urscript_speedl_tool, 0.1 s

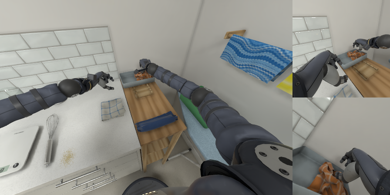R -37 423 731, -19 82 54, -28 -58 77, 20, tips 15 23 124, 15 71 125, 6 44 74, -10 40 66, -21 39 60. L -199 372 473, 53 77 35, 13 34 -93, 25, tips 15 -19 124, 15 -75 125, 6 -43 74, -10 -40 66, -21 -39 60. Base. Head -20 46. Camera 1444, 0 72 70, 100 0 0

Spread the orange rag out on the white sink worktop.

speedl(in_tool([0.011, 0.015, 0.020, -0.04, -0.01, -0.01]), a=5) # right
rq_move(202) # right
set_thumb([0.000, 0.000, 0.000]) # right
set_index([0.000, 0.000, 0.000]) # right
set_middle([0.000, 0.000, 0.000]) # right
set_ring([0.000, 0.000, 0.000]) # right
set_little([0.000, 0.000, 0.000]) # right
speedl(in_tool([0.000, 0.000, 0.000, 0.00, 0.00, 0.00]), a=5) # left
rq_move(187) # left
set_thumb([0.000, 0.000, 0.000]) # left
set_index([0.000, 0.000, 0.000]) # left
set_middle([0.000, 0.000, 0.000]) # left
set_ring([0.000, 0.000, 0.000]) # left
set_little([0.000, 0.000, 0.000]) # left
set_base([0.000, 0.000, 0.00])
set_head([0.00, 0.00])
